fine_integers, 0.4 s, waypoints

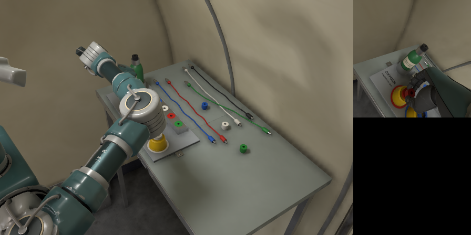R 531 292 96, -1 0 -100, 98 18 -1, 14, tips 16 32 124, 23 60 125, 5 62 126, -10 43 56, -22 42 51. Base. Camera 75 -530 794, 49 56 -67, 75 -66 0
53138,29181,9584,-20040,-24104,23,1378,1557,3247,12392,2301,6020,12465,530,6230,12555,-1039,4270,5602,-2186,4188,5089,0,0,0

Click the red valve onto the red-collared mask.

53278,29212,9473,-20065,-24091,-80,0,1456,4997,11793,2200,5320,12265,530,5030,12055,-1059,4300,5580,-2145,4185,5085,-2,-24,0
